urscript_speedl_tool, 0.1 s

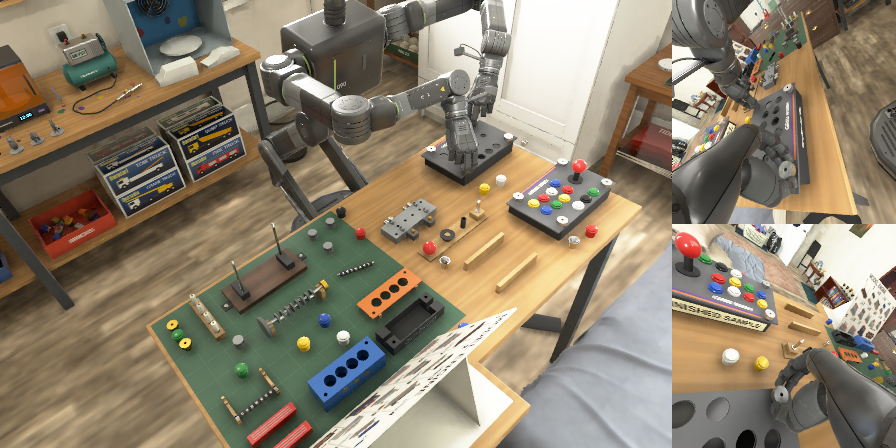R 269 871 1069, 1 100 1, 13 0 -99, 17, tips 15 30 124, 24 62 125, 6 61 125, -11 42 56, -22 42 51. L 339 871 1290, 1 100 0, 45 0 89, 16, tips 16 -31 124, 24 -63 125, 6 -63 126, -10 -42 56, -22 -42 51. Base. Camera 1735, -7 70 71, 99 10 0

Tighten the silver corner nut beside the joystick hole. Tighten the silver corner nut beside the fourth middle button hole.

speedl(in_tool([0.003, 0.001, -0.007, 0.02, -0.03, 1.75]), a=5) # right
rq_move(249) # right
set_thumb([0.000, 0.000, 0.000]) # right
set_index([0.000, 0.000, 0.000]) # right
set_middle([0.000, 0.000, 0.000]) # right
set_ring([0.000, 0.000, 0.000]) # right
set_little([0.000, 0.000, 0.000]) # right
speedl(in_tool([0.000, 0.004, 0.001, 0.01, 0.01, 1.81]), a=5) # left
rq_move(251) # left
set_thumb([0.000, 0.000, 0.000]) # left
set_index([0.000, 0.000, 0.000]) # left
set_middle([0.000, 0.000, 0.000]) # left
set_ring([0.000, 0.000, 0.000]) # left
set_little([0.000, 0.000, 0.000]) # left
set_base([0.000, 0.000, 0.00])
